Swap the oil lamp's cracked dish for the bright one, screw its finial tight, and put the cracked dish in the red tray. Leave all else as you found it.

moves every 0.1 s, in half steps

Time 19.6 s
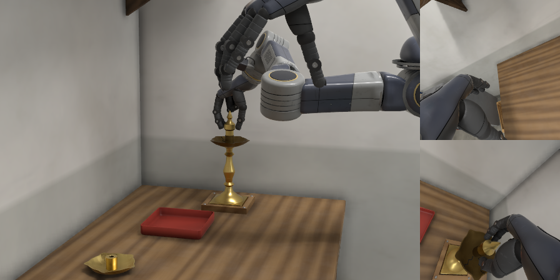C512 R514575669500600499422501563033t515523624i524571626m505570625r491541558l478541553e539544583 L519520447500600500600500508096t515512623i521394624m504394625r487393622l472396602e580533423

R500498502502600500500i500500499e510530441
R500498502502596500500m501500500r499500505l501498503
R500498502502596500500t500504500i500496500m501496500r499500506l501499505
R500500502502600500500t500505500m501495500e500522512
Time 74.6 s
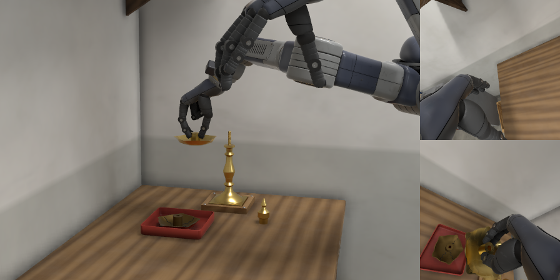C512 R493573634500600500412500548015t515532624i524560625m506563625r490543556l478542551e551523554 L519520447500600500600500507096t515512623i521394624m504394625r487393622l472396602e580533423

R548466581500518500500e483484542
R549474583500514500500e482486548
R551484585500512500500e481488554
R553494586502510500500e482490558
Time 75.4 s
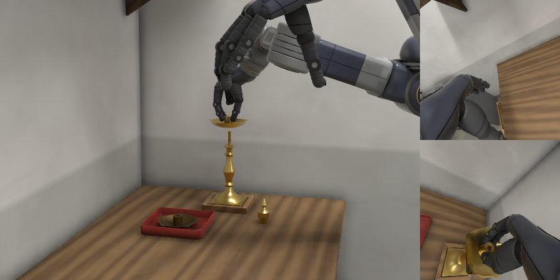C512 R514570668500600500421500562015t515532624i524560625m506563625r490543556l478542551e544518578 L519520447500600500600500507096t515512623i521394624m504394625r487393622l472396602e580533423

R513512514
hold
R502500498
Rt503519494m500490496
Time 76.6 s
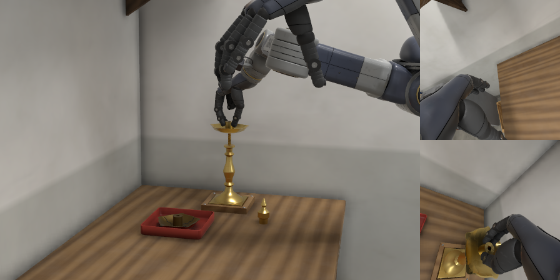C512 R514573669499600503421497562015t515532624i524560625m506563626r490543556l478542551e543521578 L519520447500600500600500507096t515512623i521394624m504394625r487393622l472396602e580533423

R502508502t502520493
R502510502
R502510500t502518494i498491497m500491496
R502508502t502517494
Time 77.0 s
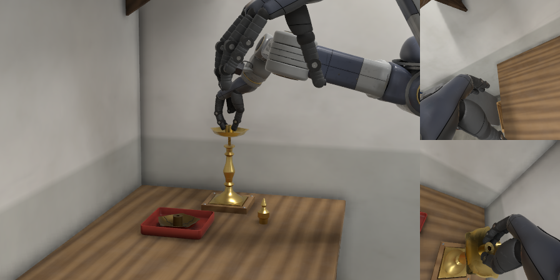C512 R514576669499600503422497562015t515532624i524560625m507563626r490543556l478542551e543522578 L519520447500600500600500507096t515512623i521394624m504394625r487393622l472396602e580533423

R502508502i498492497
R502508502
R502510500e500502498
R502510500e500502498
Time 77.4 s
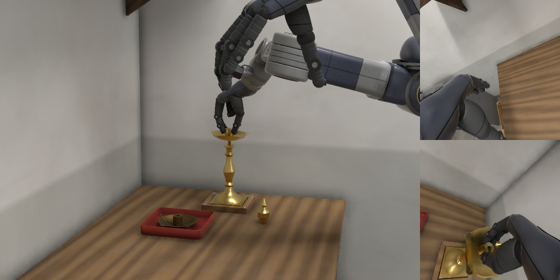C512 R514578669499600503421497562015t515532624i524560625m507563626r490543556l478542551e542523578 L519520447500600500600500507096t515512623i521394624m504394625r487393622l472396602e580533423

R502508502t503519494i498491497e500502498
R502508502
R502508502
R502510502
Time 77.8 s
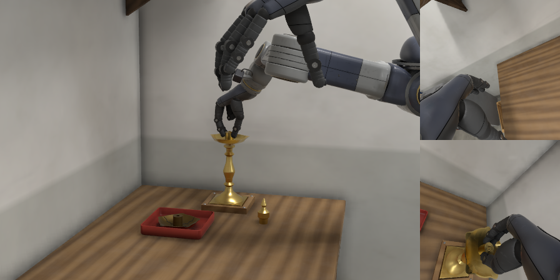C512 R514580669499600503421497562015t515532624i523560625m507562626r490543556l478542551e542524578 L519520447500600500600500507096t515512623i521394624m504394625r487393622l472396602e580533423

R502510502
R502508502
R502508500
R502508500
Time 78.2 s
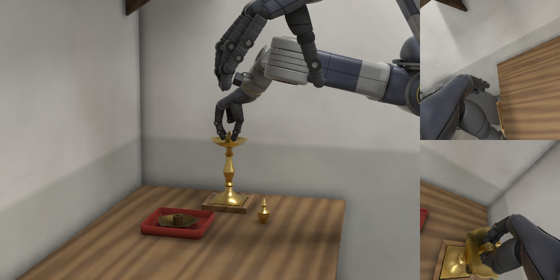C512 R514582669499600503422497562015t516532624i523560625m507562625r490543556l478542551e542525578 L519520447500600500600500507096t515512623i521394624m504394625r487393622l472396602e580533423

R502508502
R502498502
R502498502500500500500
hold
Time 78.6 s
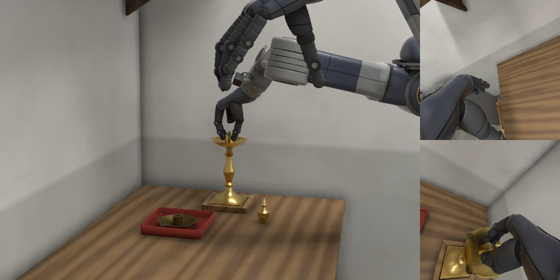C512 R514582669499600504422497562015t516532624i523560625m507562625r490543556l478542551e542525578 L519521447500600500600500507096t515512623i521394624m504394625r487393622l472396602e580533423

hold
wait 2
R502500500t501513496i499494498m499494498
R502500500500502500500t500503499i500499499m500499499
Rt500499500i500501500m500501500
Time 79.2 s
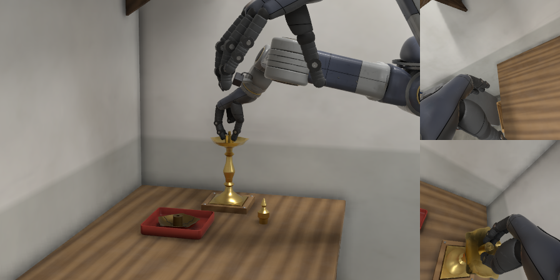C512 R514582669499600504422497563017t515531624i523562625m507563626r490543556l478542551e542525577 L519520447500600500600500507096t515512623i521394624m504394625r487393622l472396602e580533423

R502498502t500498500i500502500m500502500
R502482502500498500500t500497500i500503500m500503500
R502464500t500499500i500501500m500500499
R505450495t500494500i500507500m500506500r500499502l500499501
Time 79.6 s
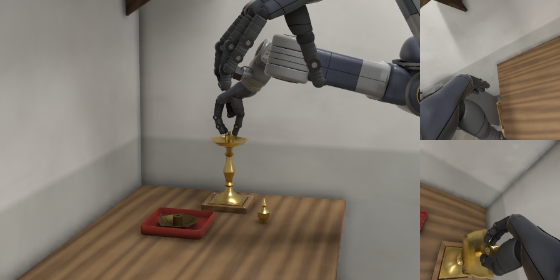C512 R514577669499600504422497562022t515528624i523564625m507565625r490543556l478542551e542524577 L519520447500600500600500507096t515512623i521394624m504394625r487393622l472396602e580533423

R512444486500498502500t500486500i500515500m500514500r500498504l500500503e512468486
R531460456503490508500r500499503l500499503
R550482424506484513500r500499506l501498506e522490429
R558500411507482515500e521514419
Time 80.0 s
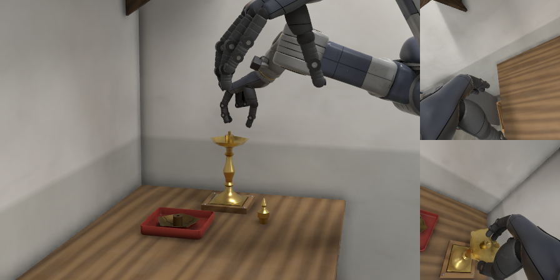C512 R521570657491599507417489555049t515515624i523579625m507579625r490541562l478539556e546519568 L520520447500600500600500507096t515512623i521394624m504394625r487393622l472396602e580533423

R558512413507482515500r500500504l500500503
R553534420507482515500r500500502l500500502
R549558431504482513500r500500502
R542578450504484510500e499532484
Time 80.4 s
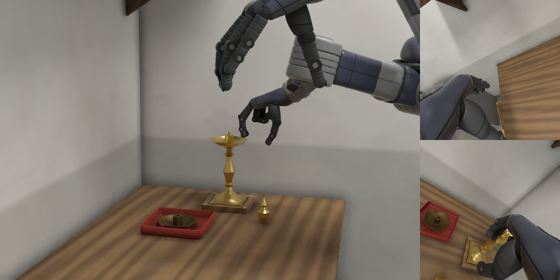C512 R530577641480598510413478544050t515514624i523579625m507580625r490541565l478539559e550523555 L520521447500600500600500507096t515512623i521394624m504394625r487393622l472396602e580533423

R534592464503484508500r500499501
R530598473501486508500
R527596477501488508500e480572524
R523580482501490508500e483560521
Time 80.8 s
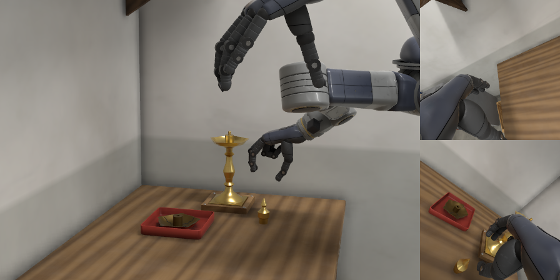C512 R537600634473596510410471533050t515514624i523579625m507580625r490540566l478539559e547536557 L519521447500600500600500507096t515512623i521394624m504394625r487393622l472396602e580533423

R520560484501492506500e489548518
R513532492
R504510499500498500500
hold
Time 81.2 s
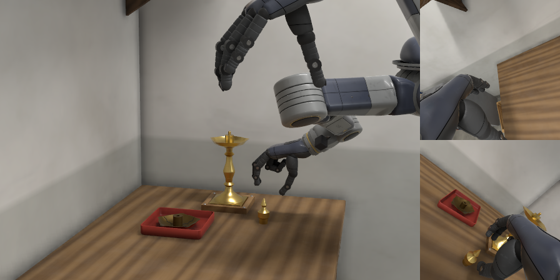C512 R539606632471595510410469530050t515514624i523579625m507580625r490540566l478539559e545543560 L520520447500600500600500507096t515512623i521394624m504394625r487393622l472396602e580533423

hold
R496508503497500492500t500504500i500496500m500496500
R492518503493500485500t500506500i500498500m500497499
R489526504492500479500t500503500i500498500m500497500
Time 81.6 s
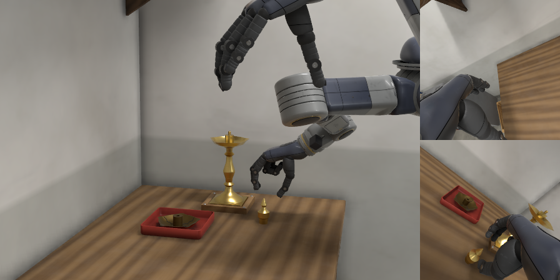C512 R538608632476597508408475531045t515517624i523577625m507577625r490540566l478539559e546543559 L520520447500600500600500507096t515512623i521394624m504394625r487393622l472396602e580533423

R487530506492500475500t500506500i500497500m500497500
R489532506492500475500t501513498i500493499m499493499r500500497l501501498e500494498
R491534506494500479500t500502500i500499500m500498500r500501500l501500500e498496502
R494540503495500485500t499495500m500502500r500500501l500500501e498506502
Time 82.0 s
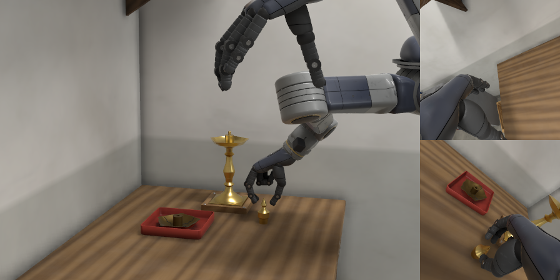C512 R535616633494600502405494532030t516527623i523572625m506572625r490540564l479540558e546542559 L519520447500600500600500507096t515512623i521394624m504394625r487393622l472396602e580533423

R498542502496500490500t499499501i500498501m500497501
R500534502499500494500t500505500i500489500m500490500
R500526502499500496500t500501500i500497500m500498500
R502514500t500507499i500497499m500498499r500500499l501500499
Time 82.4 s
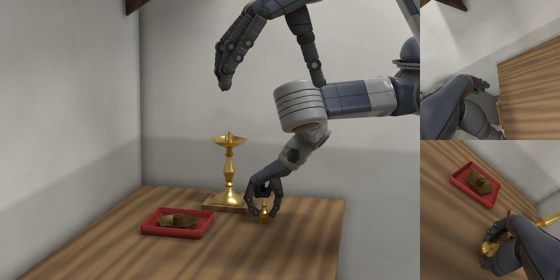C512 R535624633500600500405500532027t515525624i524567625m506567625r490540566l478539560e545546560 L519520447500600500600500507096t515512623i521394624m504394625r487393622l472396602e580533423

Rt501514497i499496499m500495498r500500497l501500497
R502500502t502523494i499490498m499490497
Rm499490497r500500497l501500497
Rt502520493i499490497m500489496r500500497l500500498
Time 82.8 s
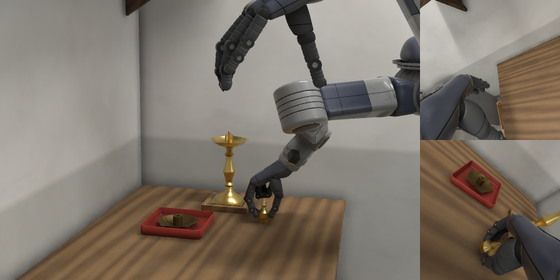C512 R535624633500600500405500532023t516530624i523567625m506567625r490540563l479539557e545546560 L520520447500600500600500507096t515512623i521394624m504394625r487393622l472396602e580533423

Ri499489497r500500497l500500498
Rt501520493m500489496r500500497l500500498
Rr500500497l500501498
R502496502
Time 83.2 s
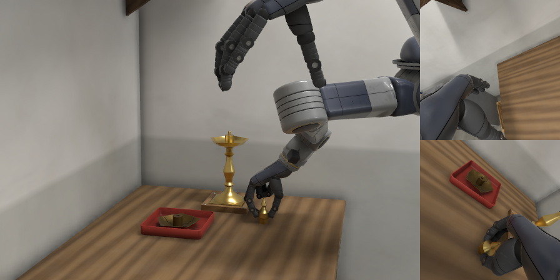C512 R535624633500600500405500532022t516529624i524566625m506567625r490540559l479540554e545546560 L519521447500600500600500507096t515512623i521394624m504394625r487393622l472396602e580533423

R502488502i498490497r500501498l500501498
R500468502500498500500e500476498
R499442504500492500500e498460502 Le500500500
R497418509500488500500r499501499l500501499e498450511
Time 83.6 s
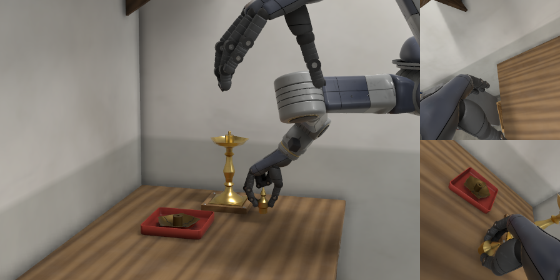C512 R535617633500600500404500529022t515529624i523566625m506567625r491540558l478541552e545541560 L519521447500600500600500507096t515512623i521394624m504394625r487393622l472396602e580533423

R498406513500486500500e498450513
R496402513500486500500e500450514
R496400513500486500500r500502499e502448514
R496400513500484500500e503450518
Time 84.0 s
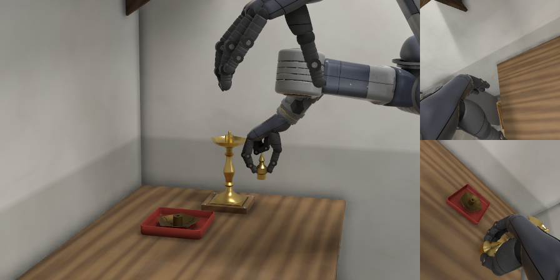C512 R533596636500600500402500519022t515529624i523566625m506567625r490542557l478542551e545530562 L519520447500600500600500507096t515512623i521394624m504394625r487393622l472396602e580533423

R496400513498484500500e503452518
R491404520498484500500e502454526
R483410533500482500500e499456541
R474426551500480500500e492468560
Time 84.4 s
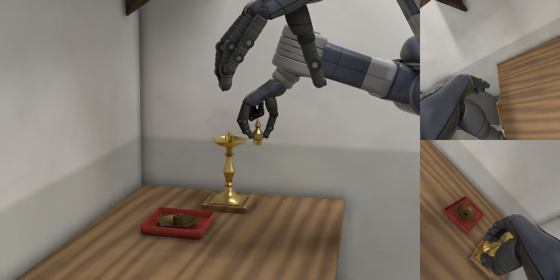C512 R530573641500600500400500504022t515529624i523566625m506567625r490543556l478542551e546519569 L520520447500600500600500507096t515512623i521394624m504394625r487393622l472396602e580533423

R463450567500480500500e489480579
R455474579500482500500e489492589
R452488585500484500500e490504595
R453498583500486502500e494510594
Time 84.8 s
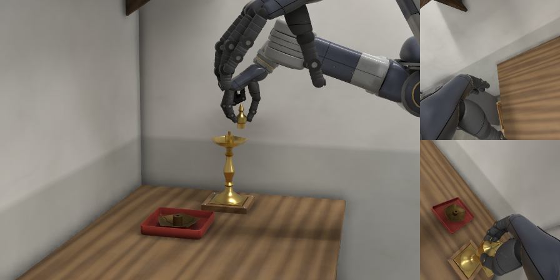C512 R520568659501600500401501490022t515529624i523566625m506567625r490543556l478542551e543517588 L519520447500600500600500507096t515512623i521394624m504394625r487393622l472396602e580533423

R455502579500486502500e501512587
R467506558500488502500
R486512527
R497512505
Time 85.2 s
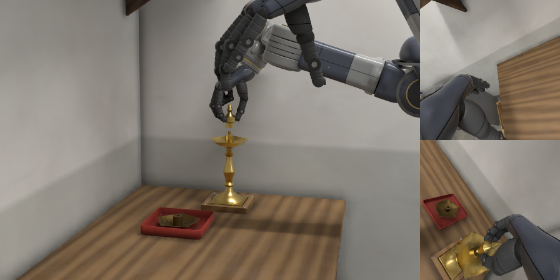C512 R514570669501600499401501483022t515529624i523566625m506567625r490543556l478542551e544520603 L519520448500600500600500507096t515512623i521394624m504394625r487393622l472396602e580533423

hold
hold
hold
hold
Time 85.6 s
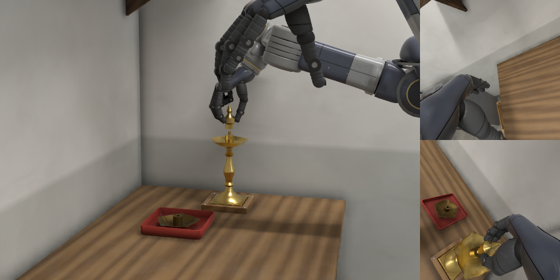C512 R514571669501600500401501483022t515529624i523566625m506567625r490543556l478542551e544520603 L519520447500600500600500507096t515512623i521394624m504394625r487393622l472396602e580533423

R502500500500500502500
R504504497
R504506497500500502500
R504504497
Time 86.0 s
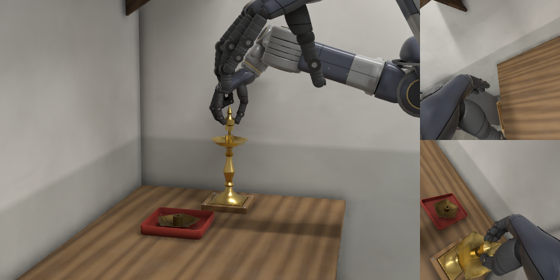C512 R514572669499600500401499483022t515529624i523566625m506567625r490543556l478542551e543521602 L519520447500600500600500507096t515512623i521394624m504394625r487393622l472396602e580533423

R504504499
R502506500
R502506500
R502506500
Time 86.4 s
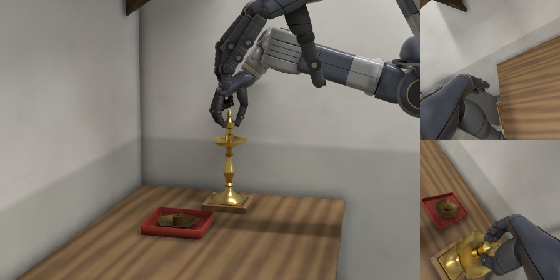C512 R514574669499600500401499483022t515529624i523566625m506567625r490543556l478542551e543521602 L519520447500600500600500507096t515512623i521394624m504394625r487393622l472396602e580533423

R502506500
R502506500
hold
R502498500
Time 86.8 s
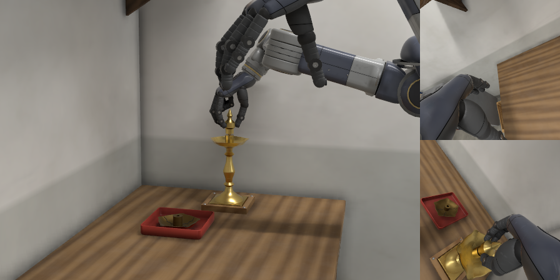C512 R514574669499600500401499483022t515529624i523566625m506567625r490543556l478542551e543522602 L520520447500600500600500507096t515512623i521394624m504394625r487393622l472396602e580533423

hold
hold
hold
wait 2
R502500500500502500500
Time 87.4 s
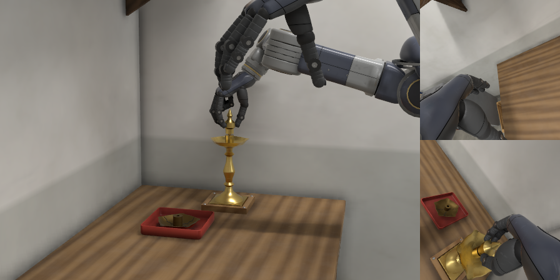C512 R514574669499600500401499484022t515529624i523566625m506567625r490543556l478542551e543522602 L519520447500600500600500507096t515512623i521394624m504394625r487393622l472396602e580533423

R502500500500506498500
R502500500500520498500
R502500500500536500500
R502500500500554500500
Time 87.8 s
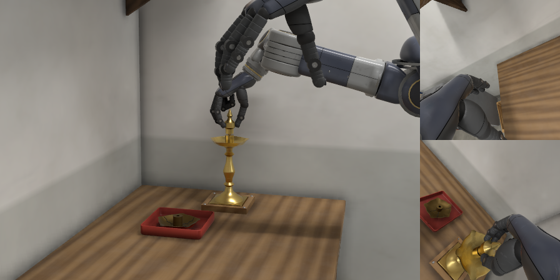C512 R514574669500600500400500499022t515529624i523566625m506567625r490543556l478542551e542522598 L520520447500600500600500507096t515512623i521394624m504394625r487393622l472396602e580533423

R502500498500570500500e494510430
R500502498502586500500
R500502498502598500500e500532405
R502500498500596500500
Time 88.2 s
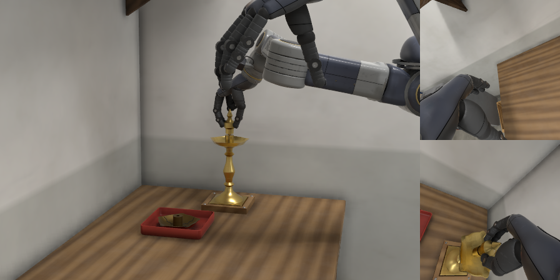C512 R514574668500600500424500565022t514530624i523566625m506568625r490543556l478542551e541527580 L519520447500600500600500507096t515512623i521394624m504394625r487393622l472396602e580533423

R502500500500590500500
R502500500500590498500
R502500500500590498500e501558480
R502500500500590500500
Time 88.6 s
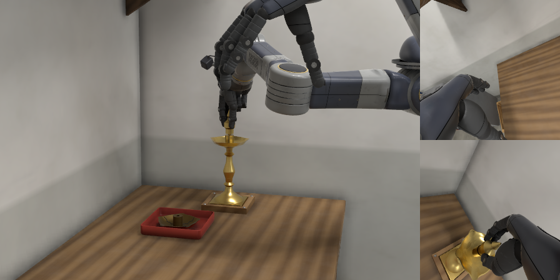C512 R513574669500600500474500597022t514530624i524566625m506568625r490543556l478542551e542538571 L519520447500600500600500507096t515512623i521394624m504394625r487393622l472396602e580533423

R502500500500592500500
R502502500500590498500t502515496i499492498m500491497e492528538
R504502501500562498500t500505499i500497499m500497499
R506500501498522500500t500499500i500501500m500501500
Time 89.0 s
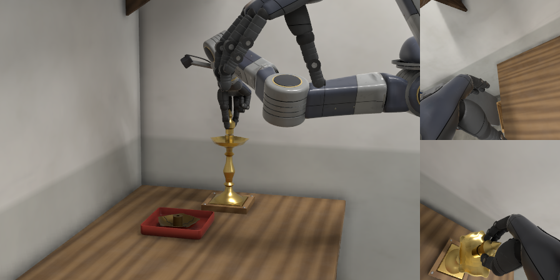C512 R513574669501600501535499594024t514529624i524566625m506568625r490543556l478542551e540545577 L519521447500600500600500507096t515512623i521394624m504394625r487393622l472396602e580533423

R504502499498468500500t500498500i500502500m500502500
R504502499498422500500t500498500i499503500m500503500e509478460
R504500499498406502500
R504498499500410502500
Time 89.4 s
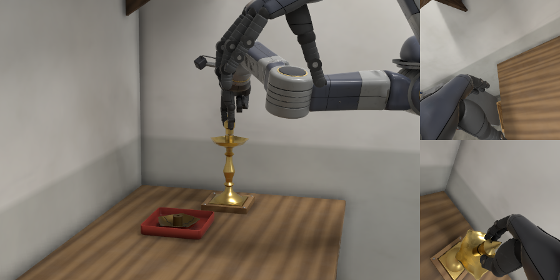C512 R514574668500600499489501599029t515527624i523570625m506571625r490543556l478542551e541540571 L520520447500600500600500507096t515512623i521394624m504394625r487393622l472396602e580533423

R502498502502412500500m500499500
R503500504500412500500e497458529
R505500503500410500500e489492557
R505500503500402502500t500498500
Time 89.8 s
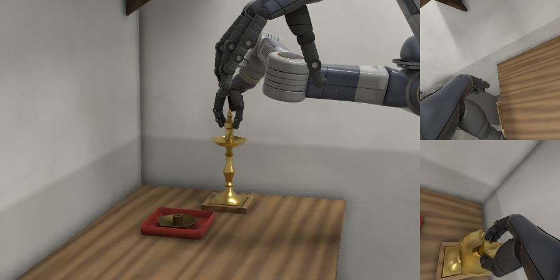C512 R514574669501600500423501564029t515526624i523570625m506570625r490543556l478542551e541533577 L519520447500600500600500507096t515512623i521394624m504394625r487393622l472396602e580533423

R502500502500394502500t500502500i500498500m500497500r500497510l501497508
R502498502500392500500t500503500i500496500m500495500
R505498503498396500500
R504498501498428502500t500498500i500496500m500501500e509490574
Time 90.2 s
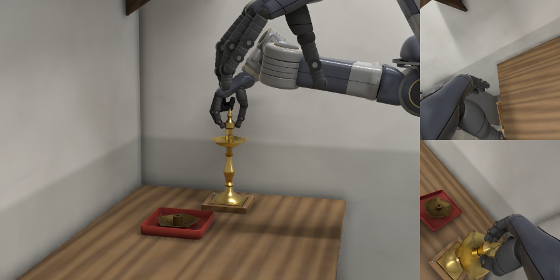C512 R514574669500600501400500493026t515527624i523567625m506567625r490540566l479539559e541529598 L520520447500600500600500507096t515512623i521394624m504394625r487393622l472396602e580533423

Rt501500500i500501500m500499500
R502500498498530500500t501508498i500497499m500496498r500501499
R502500498498580498500t501516496i499494498m500492497r500500497l500500498e491512426
R501498496500604498500t501514497l501500497
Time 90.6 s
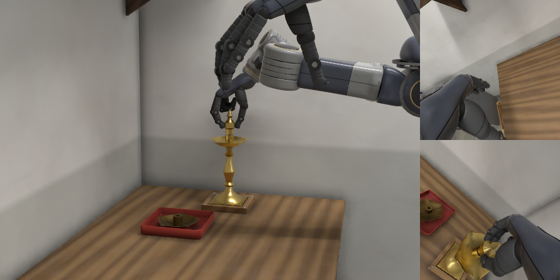C512 R514574669500600500401500516024t514527624i523566625m507566625r490540565l479539559e540529594 L520520448500600500600500507096t515512623i521394624m504394625r487393622l472396602e580533423

R501498496502608500500t502515497i499494499m499493498r500500497e500530394
R502498498502602500500t503517495i499492498m499491497r500500497l501501497e505532412
R502498498500596500500t504519495i499491498m499490497r500500497e508530430
R502498500502592500500t504520494i499489497m500488496r500500497l500500498
